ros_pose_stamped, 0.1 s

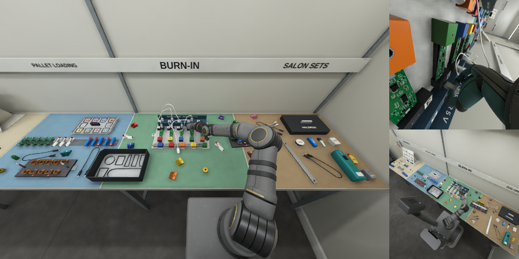R 649 178 52, 86 -3 -52, 1 100 -5, 3, tips 15 27 91, 16 47 92, 6 38 53. Base. Head 0 48. Camera 18 159 699, 67 0 -74, 0 -100 0
pose: {position: {x: 0.6492, y: 0.1780, z: 0.0518}, orientation: {x: -0.010, y: 0.870, z: -0.023, w: 0.492}}
gripper: {position: 0.0027}
thumb: {thumb_x: 0.0152, thumb_y: 0.0274, thumb_z: 0.0909}
index: {index_x: 0.0158, index_y: 0.0473, index_z: 0.0924}
middle: {middle_x: 0.0056, middle_y: 0.0380, middle_z: 0.0529}
base: {forward: 0.0000, left: 0.0000, turn_left: 0.000}
head: {pan: 0.000, tilt: 0.839}

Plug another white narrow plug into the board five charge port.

pose: {position: {x: 0.6490, y: 0.1775, z: 0.0485}, orientation: {x: 0.000, y: 0.871, z: -0.014, w: 0.492}}
gripper: {position: 0.0005}
thumb: {thumb_x: 0.0182, thumb_y: 0.0444, thumb_z: 0.0829}
index: {index_x: 0.0198, index_y: 0.0303, index_z: 0.0794}
middle: {middle_x: 0.0056, middle_y: 0.0380, middle_z: 0.0523}
base: {forward: 0.0000, left: 0.0001, turn_left: 0.000}
